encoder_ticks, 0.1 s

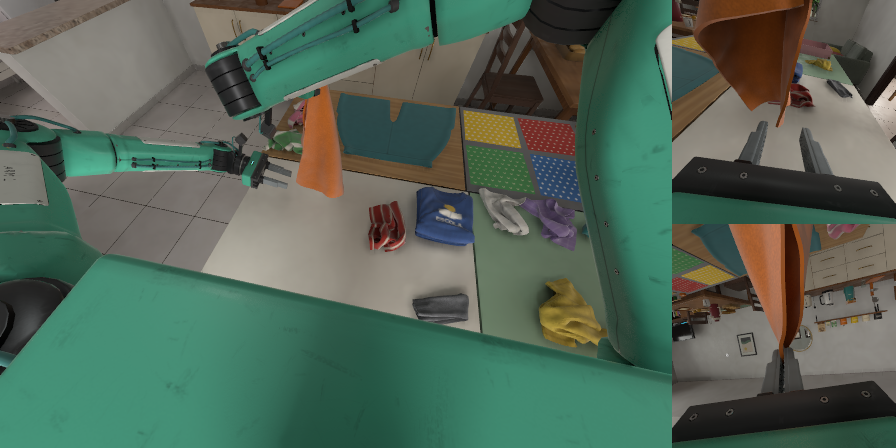R joints 122 -16 -112 88 55 -96 -62, 617 166 1279, 93 -25 -26, 26 97 0, 3. L joints 85 58 -123 84 4 57 56, 582 279 963, 6 -95 -30, -100 -6 0, 42. Torso joints 725. Base. Head 12 58. Camera 123 18 1501, 51 11 -85, 21 -98 0
3439,1870,777,3047,2678,958,1347,3,3014,2714,648,2999,2095,2692,2689,42,725,0,0,2048,2184,2708

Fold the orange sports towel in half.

3440,1870,777,3047,2678,958,1347,0,3014,2714,648,2999,2095,2692,2689,42,725,0,0,2048,2183,2708
